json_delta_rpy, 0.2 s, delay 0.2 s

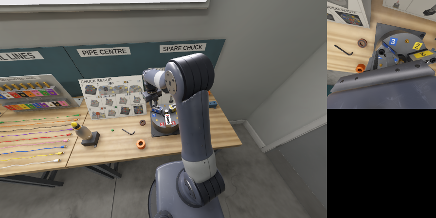R 514 171 152, 0 0 -100, 48 -88 0, 24. Base. Head -5 50. Camera 18 147 699, 64 -6 -77, -9 -100 0

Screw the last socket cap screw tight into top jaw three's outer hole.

{"arm": {"position": {"x": -0.2, "y": 0.4, "z": -0.3}, "rotation": {"roll": 0.0, "pitch": 0.0, "yaw": 24.1}}}
